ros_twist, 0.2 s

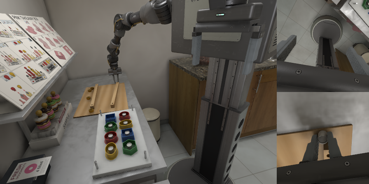R 121 -805 33, 0 0 -100, -91 42 0, 20. L 321 138 396, 0 0 -100, 0 -100 0, 110. Base. Camera 681 302 506, -52 -73 -44, -79 61 -8

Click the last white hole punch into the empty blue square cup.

right_twist: {linear: {x: 0.000, y: -0.001, z: 0.004}, angular: {x: 0.00, y: 0.00, z: 0.00}}
right_gripper: {position: 0.000}
left_twist: {linear: {x: 0.000, y: 0.000, z: 0.000}, angular: {x: 0.00, y: 0.00, z: 0.00}}
left_gripper: {position: 0.110}
cmd_vel: {linear: {x: 0.000, y: 0.000}, angular: {z: 0.00}}
